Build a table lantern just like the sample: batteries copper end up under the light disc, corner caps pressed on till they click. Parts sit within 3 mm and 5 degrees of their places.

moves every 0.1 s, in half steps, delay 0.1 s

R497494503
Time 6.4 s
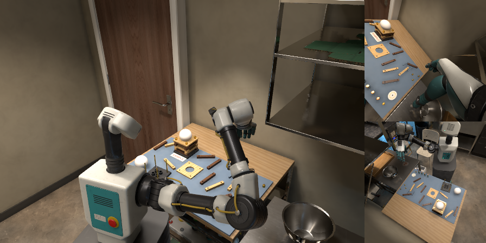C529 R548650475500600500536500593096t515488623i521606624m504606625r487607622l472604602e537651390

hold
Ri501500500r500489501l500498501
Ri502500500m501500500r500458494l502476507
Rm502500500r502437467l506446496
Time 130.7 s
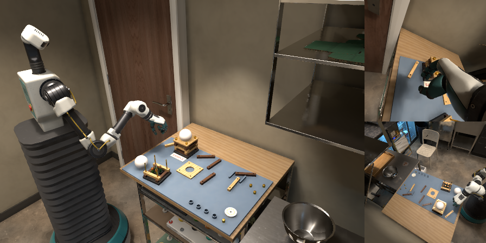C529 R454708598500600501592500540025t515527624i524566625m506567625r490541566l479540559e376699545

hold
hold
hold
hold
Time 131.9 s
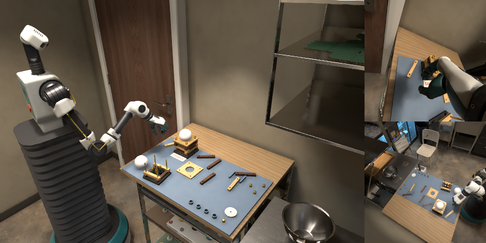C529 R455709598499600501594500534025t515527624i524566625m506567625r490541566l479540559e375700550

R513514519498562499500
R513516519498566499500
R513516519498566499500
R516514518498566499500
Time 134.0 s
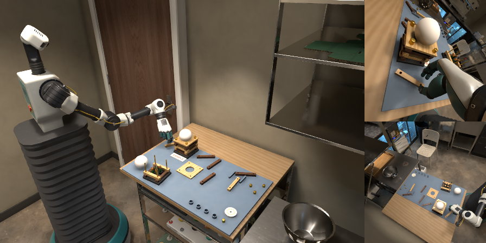C529 R466729609500600500539500408025t515527624i524566625m506567625r490541566l479540559e385683595

R496540498
R496538500t500505500i500495500m500495500
R496526500
R497512501t500505500i500495500
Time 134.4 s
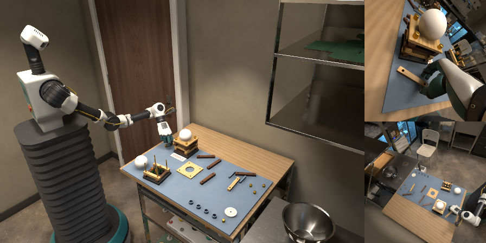C529 R466736609500600500539500408023t515528624i524566625m506566625r490541566l479540559e385684594

Rt500504500i500495500m500495500
Rt500504500i500495500
Rt500499500i499500500m500495500
Rt500504499i499498499m500499499
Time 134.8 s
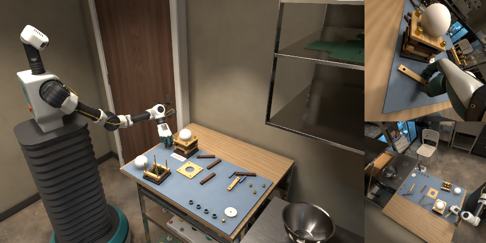C529 R466738609500600500539500408013t515532625i525560626m506560626r490541566l479540559e385683594

Rt501509497i499496498m500498498r500500498l500500498
R494484499t501512496i499494498m500498498r500500497
R491462500t501511497i499495499m500497499l501500497
R488450501501490498500m500496498r500500497
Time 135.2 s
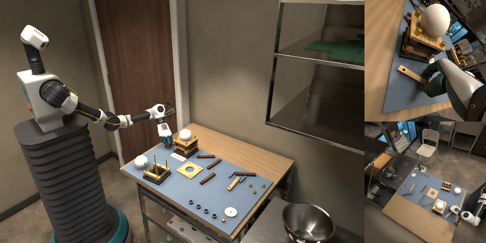C529 R465737609500600500539500408012t515533624i524560625m506561625r490541563l478540558e384684594

R484456502500470500500i499494498m500495498r500500497l501501498
R478468499498450499500l500500498
R474472499498440499500r500500497l500500498
R471474500500436500500
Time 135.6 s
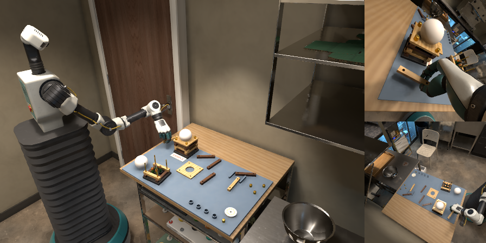C529 R463729610501600500559500419012t515533624i524559625m507560625r490540560l479540555e379689591

R471474502500434500500r500501497l500501498
R469476501501434498500
R469478501501434498500
R470476500500436500500t502510497r500501498l500501498
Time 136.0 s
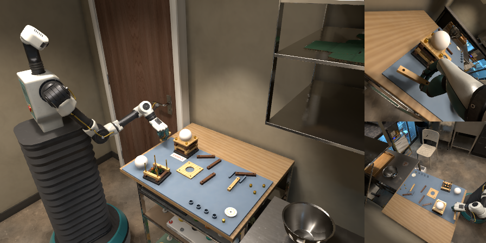C529 R457725610501600501588500452012t515533624i524559625m507560625r490541558l479541553e369698584

R470476500498436499500
R470476500500434500500
R469476501501434498500r499501499
R471474502500436500500
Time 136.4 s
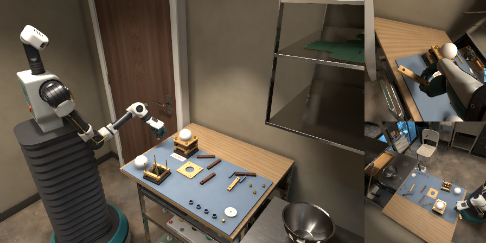C529 R451720610501600501600499500012t515533624i524560625m507560625r490542556l478542551e361703574

R471476502500438500500
R476478500500446500500
R480484500500458500500
R487488501500474500500
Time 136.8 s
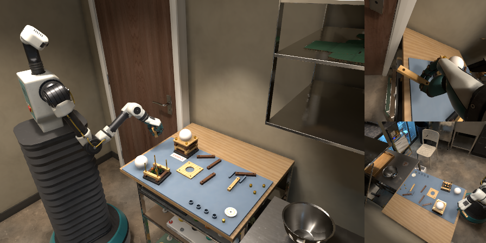C529 R447717610501600501594499533012t515533624i524560625m507560625r490542555l478542551e361704567

R493494501502488501500
hold
hold
R497496501
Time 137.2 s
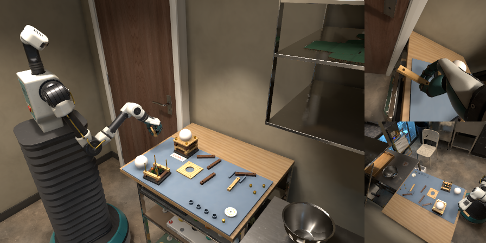C529 R446716610501600502591499541012t515533624i524560625m507560625r490543555l478542551e362705564

hold
B498496503
B496489507
B493481512
B490473516
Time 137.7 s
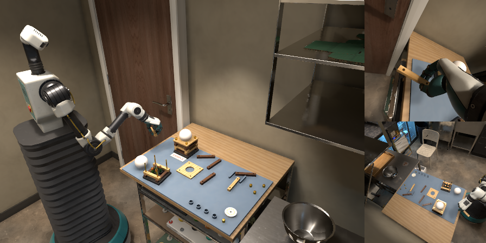C529 R446716610501600501591499542012t515533624i524560625m507560625r490542555l478542551e363705562

B488467520
B487463523
B486460524
B485459525
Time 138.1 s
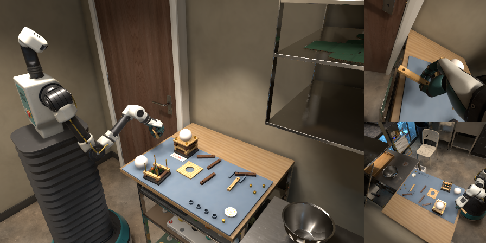C529 R450716603500600502588499547012t515533624i524560625m507560625r490542555l478542551e370705552

B486461524
B487464523
B489468520
B491473516
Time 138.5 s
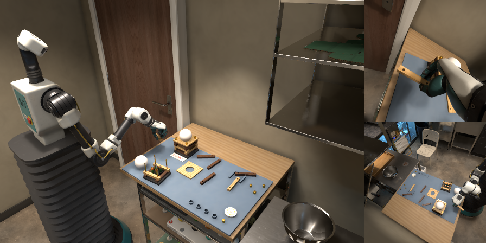C529 R455716596500600502584499554012t515533624i524560625m507560625r490542555l478542551e379705538

B493481511
B496490507
B498495504
B496494504
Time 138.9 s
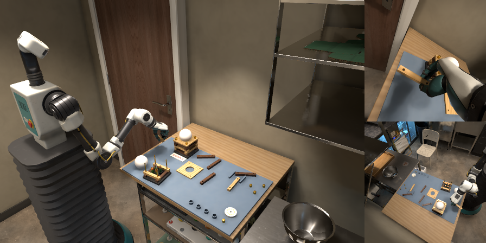C529 R457716594500600502583499556012t515533624i524560625m507560625r490543555l478542551e382705535

B492488508
B489480513
B485474518
B482468521
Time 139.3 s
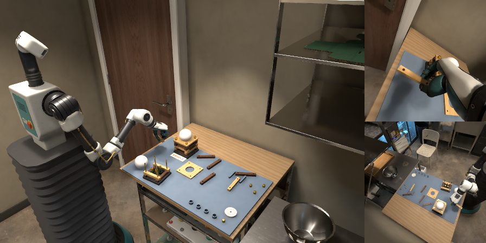C529 R458716591500600501581499559012t515533624i524560625m507560625r490543555l478542551e386705527

B480465524
B479463525
B479464525
B481466524
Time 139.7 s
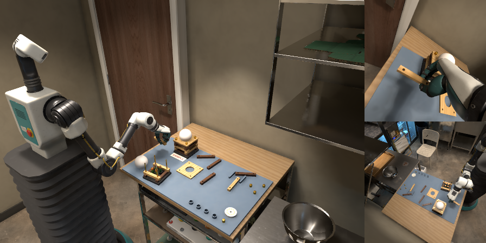C529 R461716584500600502577499564012t515533624i524560625m507560625r490542555l478542551e392705518

B482468522
B484471519
B487478515
B491485511
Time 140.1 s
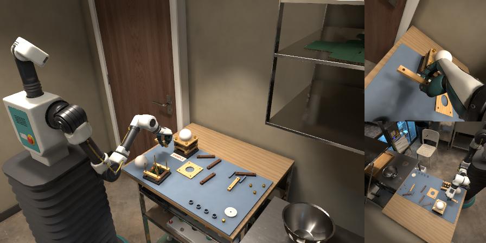C529 R463716578500600502573499568012t515533624i524560625m507560625r490543555l478542551e399705509

B495492505
B497496503
B495494505
B490488510
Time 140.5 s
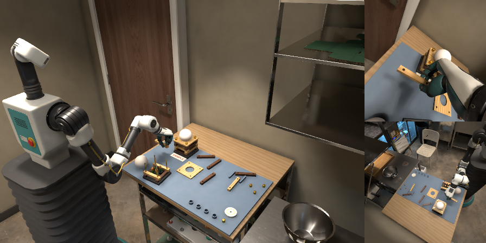C529 R463716577500600502572499570012t515533624i524560625m507560625r490543555l478542551e401705506

B484481515
B479475519
B476471522
B473468524
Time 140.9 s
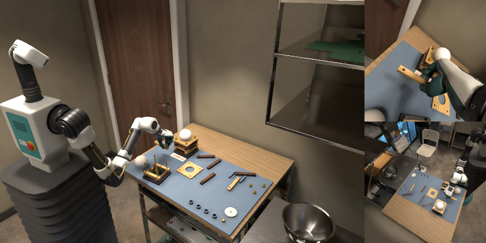C529 R464716572500600502569499573012t515533624i524560625m507560625r490542555l478542551e405705498

B472467525
B473467526
B475469524
B477473521
